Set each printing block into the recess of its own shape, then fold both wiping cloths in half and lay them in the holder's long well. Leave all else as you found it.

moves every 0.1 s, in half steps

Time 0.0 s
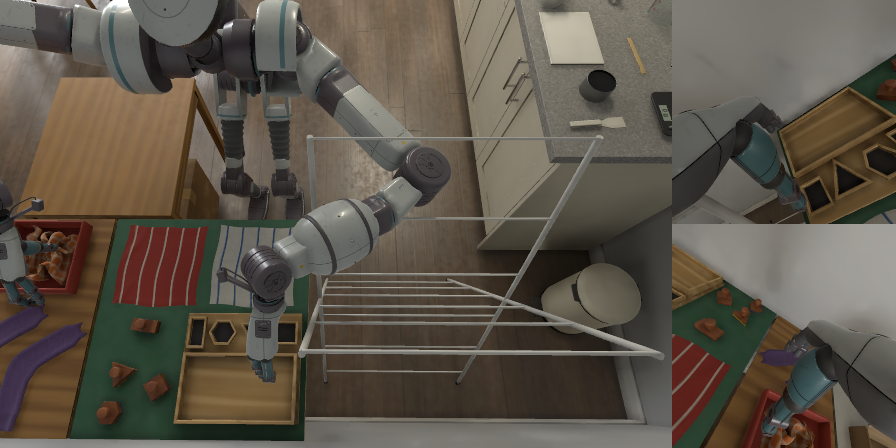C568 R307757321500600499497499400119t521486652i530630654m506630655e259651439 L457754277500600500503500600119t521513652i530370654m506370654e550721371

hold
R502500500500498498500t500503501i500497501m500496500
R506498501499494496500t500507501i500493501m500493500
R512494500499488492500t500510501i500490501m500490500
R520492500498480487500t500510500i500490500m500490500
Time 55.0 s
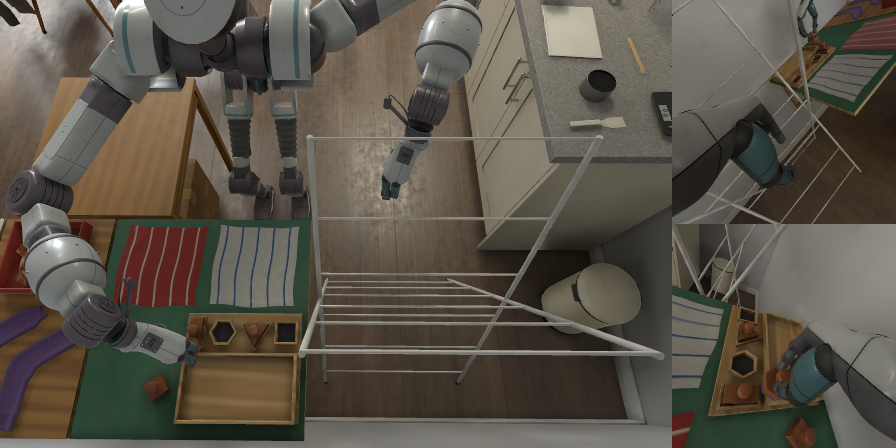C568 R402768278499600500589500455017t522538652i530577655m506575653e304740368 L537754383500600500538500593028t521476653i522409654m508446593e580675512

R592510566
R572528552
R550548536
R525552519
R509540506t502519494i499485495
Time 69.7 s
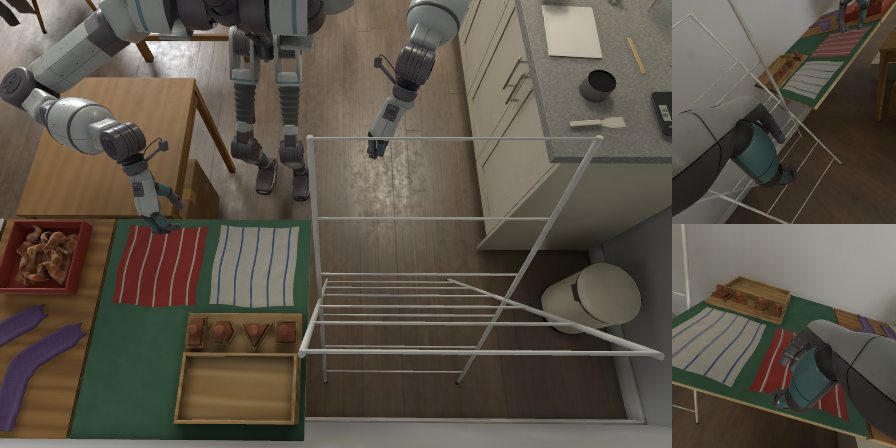C568 R379775370530595497491500400046t521525653i530591654m506591655e268746458 L530754415500600500545500589028t521476653i522409654m508446593e582675541

hold
hold
hold
hold
L491500494
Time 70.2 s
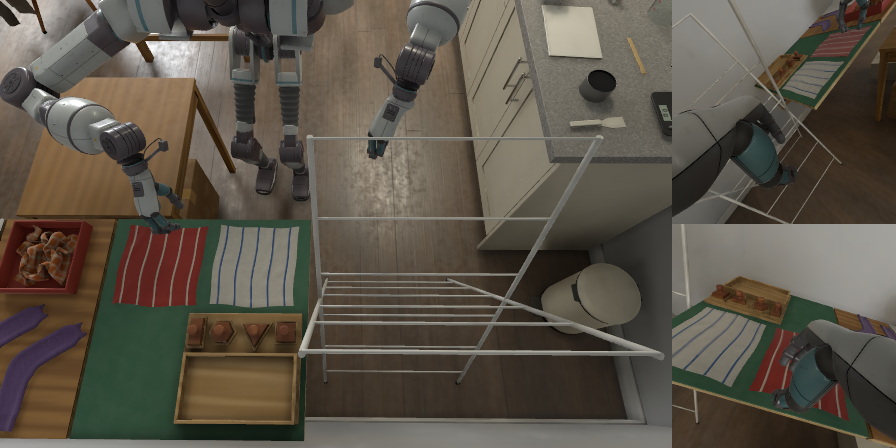C568 R379775370530595498491500400046t521525653i530591654m506591655e267746458 L530754415500600500545500589028t521476653i522409654m508446593e582675541

L477502482500502500500
L456506461500504500500
L439510446500506500500
L424512437500506500500e541544386
L415512434500506500500e540562371
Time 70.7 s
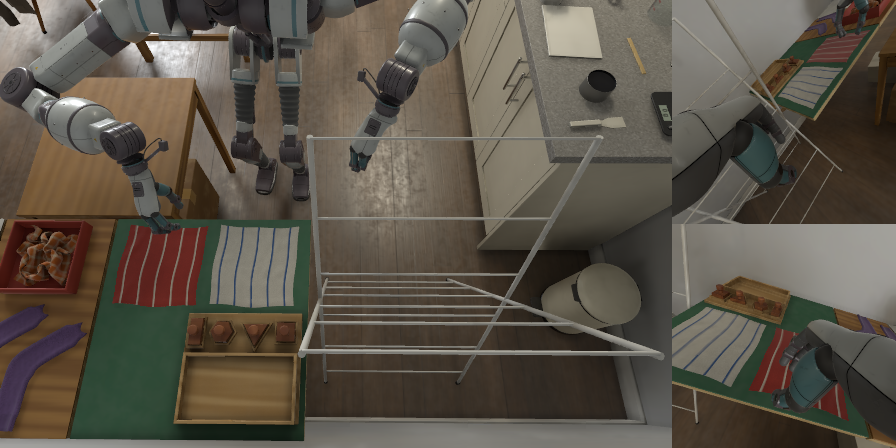C568 R379775370530595497491500400046t521525653i530591654m506591655e268746458 L516756403500600500548500587028t521476653i522409654m508446593e589680523

L408510436498506500500e533572366
L405510444498506500500e523584364
L399510451498506500500
L396510455500506500500
L395512462500508500500
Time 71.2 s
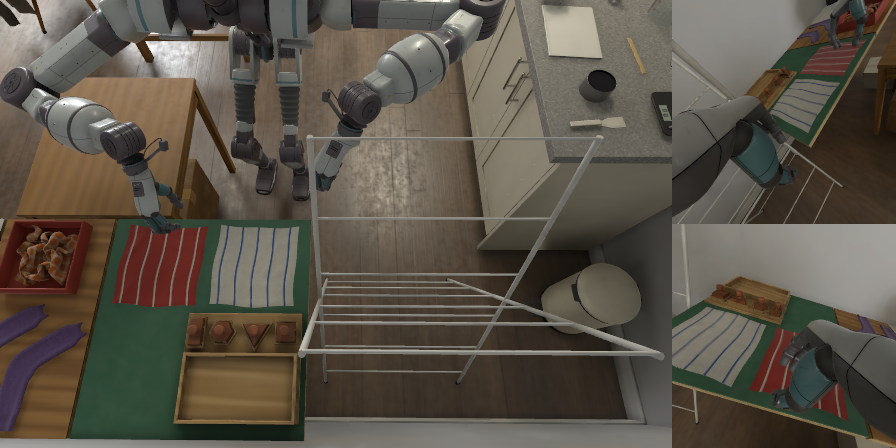C568 R379775370530595497491500400046t521525653i530591654m506591655e268746458 L490759390500600501553500585028t521476653i522409654m508446593e594701487

L394510468498508500500
L391510476498506500500
L389510482498506500500
L389512486498506500500e443576370
L388512488498506502500
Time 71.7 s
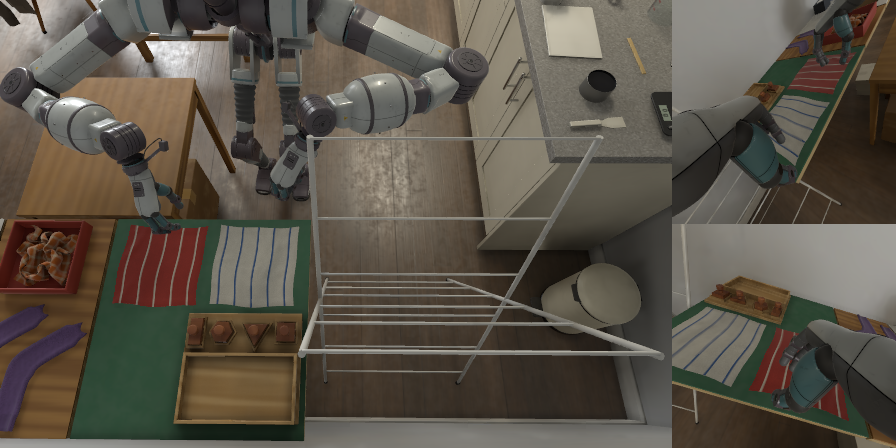C568 R379775370530595498491500400046t521525653i530591654m506591655e268746458 L462762384500600500558500582028t521476653i522409654m508446593e585725452

L388514488493502505500
L391518486488498508500
L396524481481492513500
L398526477475488516500
L400530478472486517500e426586450
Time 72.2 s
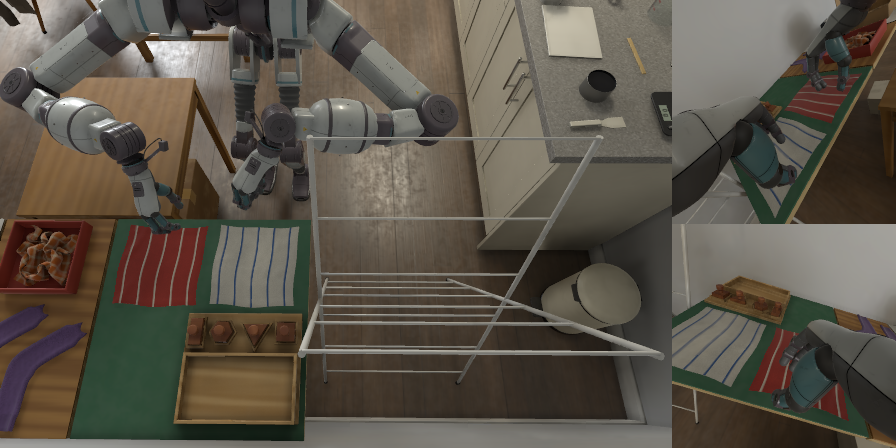C568 R379775370530595498491500400046t521525653i530591654m506591655e268746458 L434767379491599486553517583028t521476653i522409654m508446593e566743429

L403530476472486517500e423584455
L415528478475488514500
L432524483479490512500
L453516489484492509500
L473510493489496506500
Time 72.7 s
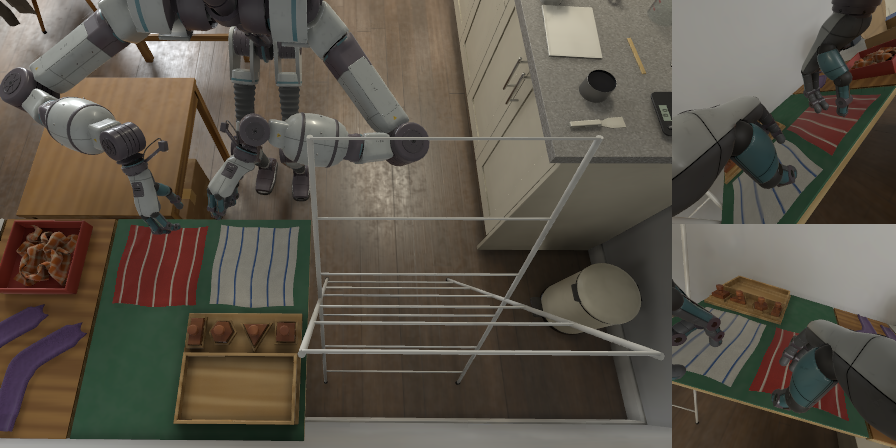C568 R379775370530595498491500400046t521525653i530591654m506591655e268746458 L416772374483593468542536583028t521476653i522409654m508446593e549762421

L489504496
hold
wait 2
Rt500499501i499502501m500499500
Rt500491502i498512503m500488493
Rt500478502i495521502m501473475
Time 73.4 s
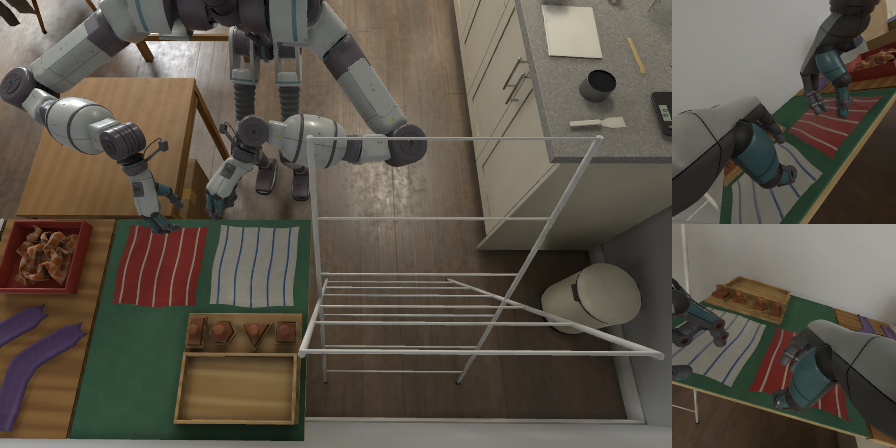C568 R379775370530595498491500400049t521522654i529596656m506587653e267746458 L415773373483593466542538582028t521476653i522409654m508446593e548763421

Rt501472500i494530498m502467452
Rt501473497i494524496m503478455
Rt500483496i496515496m501492473
Rm501498489
Rt500496499m500500493
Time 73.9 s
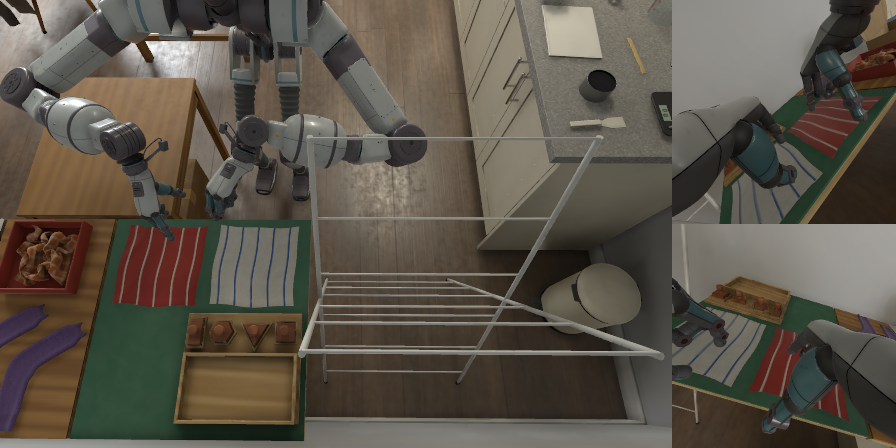C568 R379775370530595498491500400083t521488652i521629653m508554599e267746458 L415773373483593466542538582028t521476653i522409654m508446593e548763421

Ri500501500m500501494
hold
R500494500m500500499e508518503 L500494500e485528514
R500478500e525548509 L500480500e460574541
R500464500e541562512 L500466500e436598563
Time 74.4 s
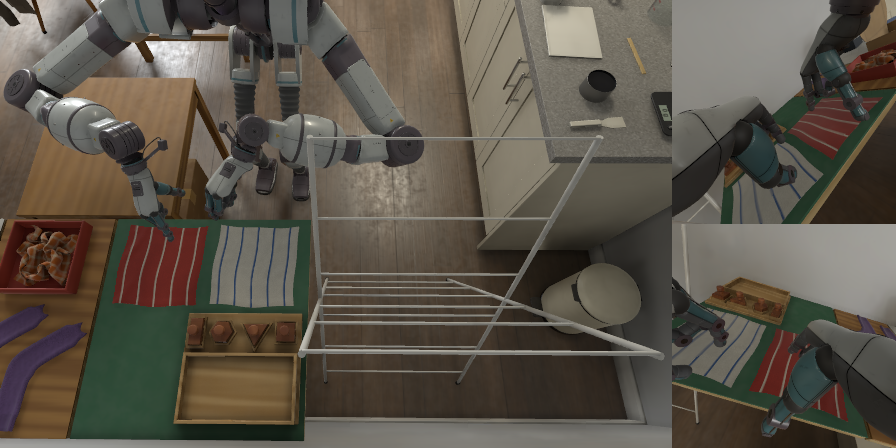C568 R379773370530595498491500400086t522486652i521630653m508554593e269751459 L415771373483593467542537582028t521476653i522409654m508446593e545770424

R500460500e548558513 L500460498498498500500e424594571
R500470500e550556513 L502468498e420582571
Re549560511 Le421580565
R500502500e533548506 L500502500e445560543
L500506500e474530518
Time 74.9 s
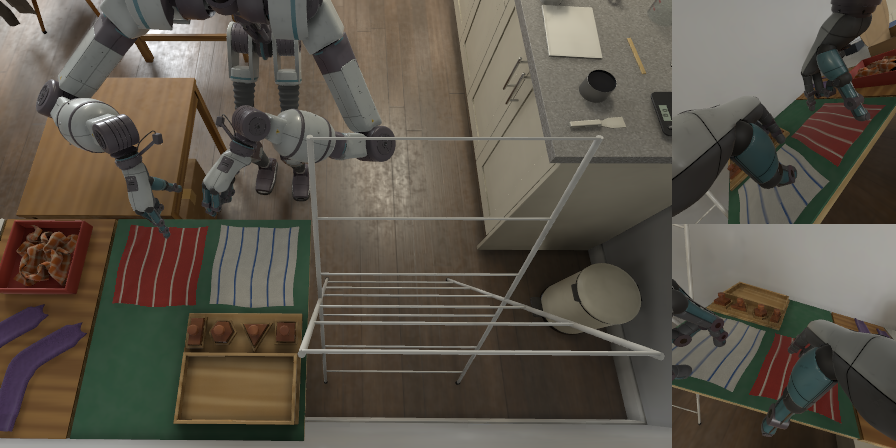C568 R379767370531595498491501400085t522486652i521630653m508554593e281765462 L415765373482593467542538583028t521476653i522409654m508446593e527790440

Le494506501
L500498500500500500500
hold
Le479516512
Le456538529
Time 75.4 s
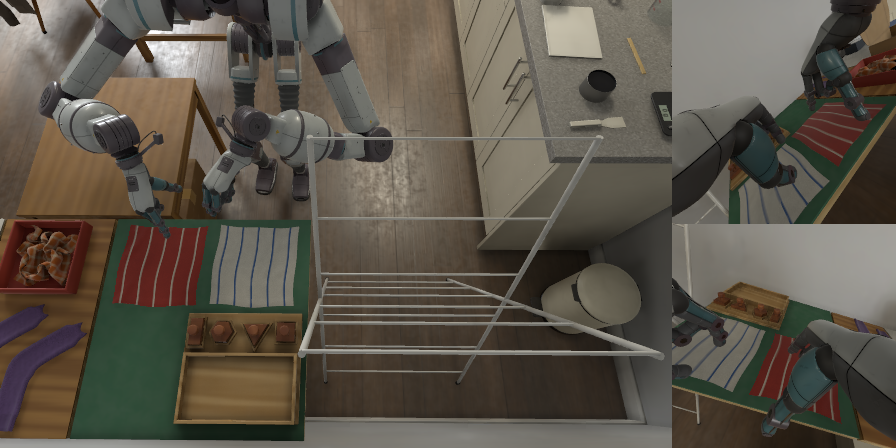C568 R379767370530595497491500400085t522486652i521630653m508554593e281765462 L415765373483593466542538583028t521476653i522409654m508446593e525791441

Le440552540
L500502500e434552541
Le430548540
Le428546540
Le423542541
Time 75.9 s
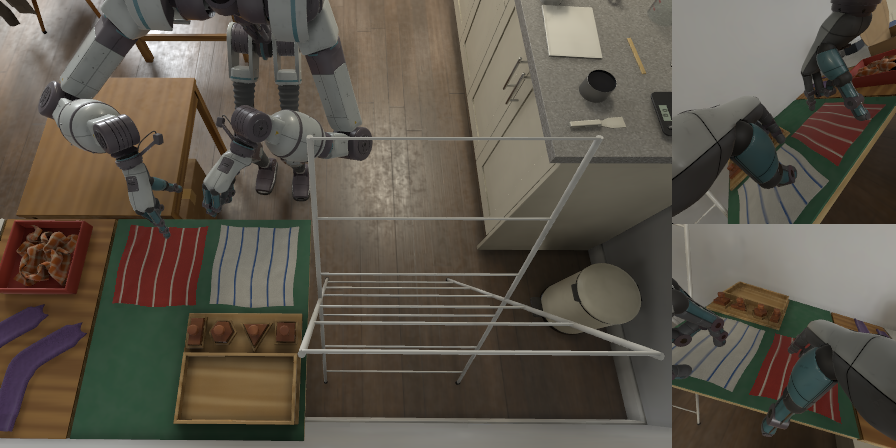C568 R379767370530595497491500400085t522486652i521630653m508554593e281765462 L415765373482593467542538583028t521476653i522409654m508446593e509804451

Le421538540
Le419534540
L500500500e417530540
L500500500e416526539
Le414522539
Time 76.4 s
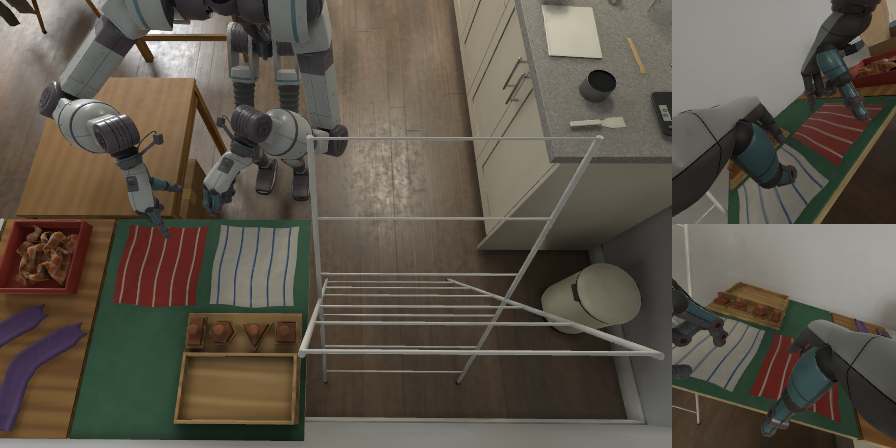C568 R379767370530595497491500400085t522486652i521630653m508554593e281765462 L415765373482593467542538582028t521476653i522409654m508446593e488813461

L502502500e411518541
Le410512538
Le423508533
hold
L500500500500498498500
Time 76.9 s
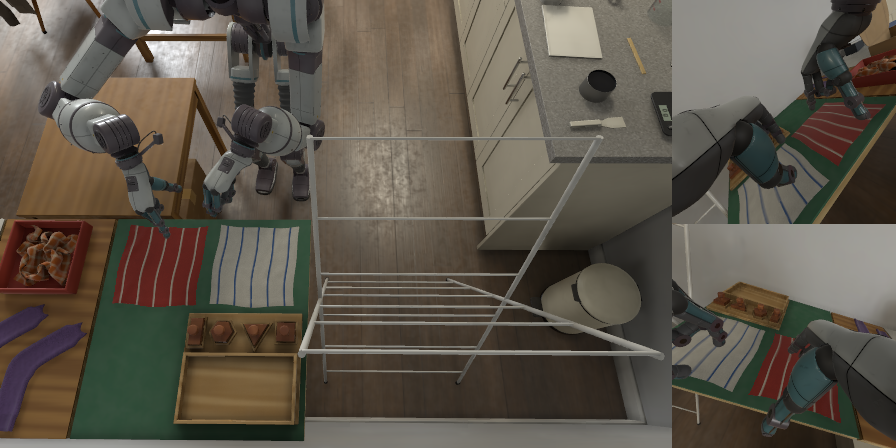C568 R379767370530595497491500400085t522486652i521630653m508554593e281765462 L415765373482593467542538582028t521476653i522409654m508446593e469816470

hold
hold
L500500500
Rt500502501i500498501 L502500498
R506504499t500505501i500495501 L509504498502498500500e513500496
R515510497502500502500t500508502i500492502 L520510493504494499500e532498490
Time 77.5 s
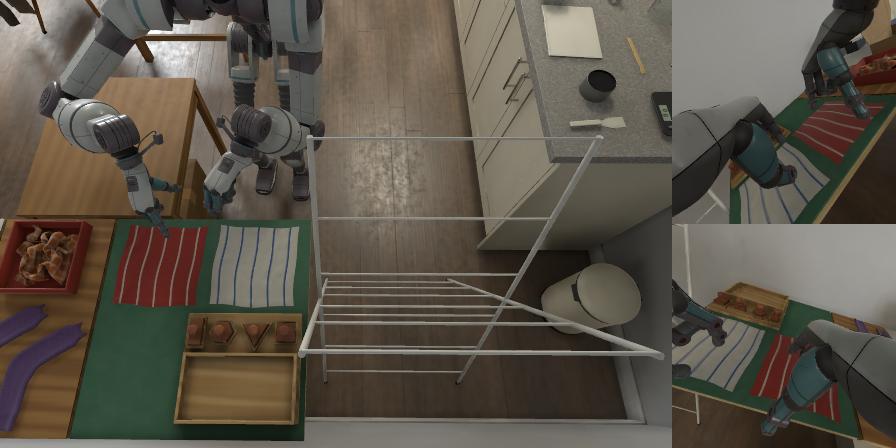C568 R379767370530595497491500400082t522488652i521627654m508554593e281765462 L415765373483593467542537583028t521476653i522409654m508446593e470816469

R530520491501498506500t500510501i500491501 L537520486509490498500e567494476
R543526486501498508500t500511500i500491500 L555530478515486497500e600486463
R556536482502498511500i500490500 L574540471519482495500e628476454
R562540481502498513500i500490500 L585544469521478494500e636466456
R567544480501498514500t500503499i500490500 L591546468523476494500e601472472
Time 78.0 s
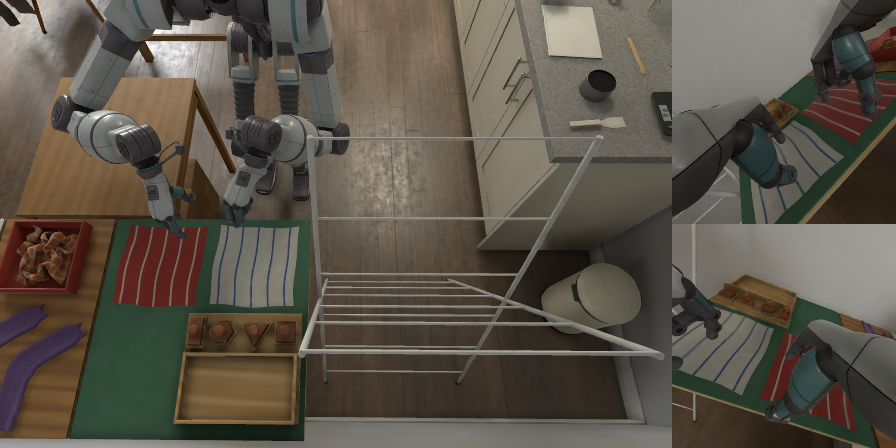C568 R390775367523597499493501400060t522502653i522611655m508554593e291770452 L431774368491597478531524592028t521476653i522409654m508446593e496811461

R566544482501498514500t500506500i500490500 L589544468523476494500e555482488
R566544482501498514500t500509500i500490500 L587546467523476494500e527492495
R564544481502496513500t500510500i500489500 L587546467521476494500
R560538483502496511500t500511500i500495500 L581542470519478495500
R550532485502498511500t499511500i500495500 L569534476517482495500
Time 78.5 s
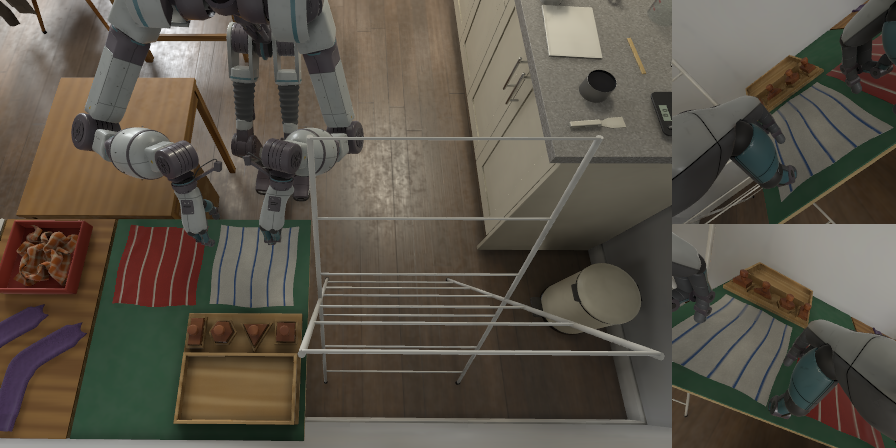C568 R406786362512599502495502400040t522514653i522595655m508554593e307775440 L453786361498600496511504599028t521476653i522409654m508446593e506808459

R534524490t499510500i500496500 L548524482513488496500
R521514494499500504500t500501500i500494500m500500499 L528516489507492495500
Rt501512498i502483497m500500497 L511506496
R502500500t500501500i500499500m500500501 L502502500
Rt500502500i500501500m500500501 L500500500500500500500
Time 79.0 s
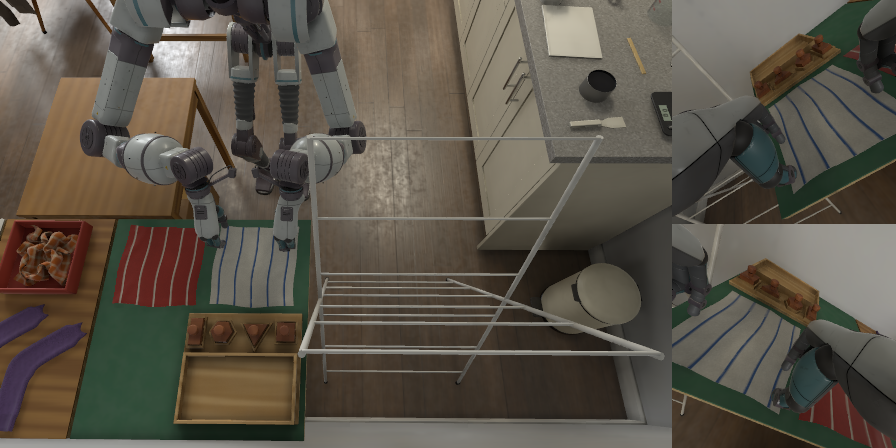C568 R410789360508600502495503400021t522527653i523583653m508554591e313777437 L461789358500600503505497600028t521476653i522409654m508446593e508807458

Ri499508501
R500502500 L500502500
R500512498 L500512502
R500522498 L499522504
R500528500 L500528502
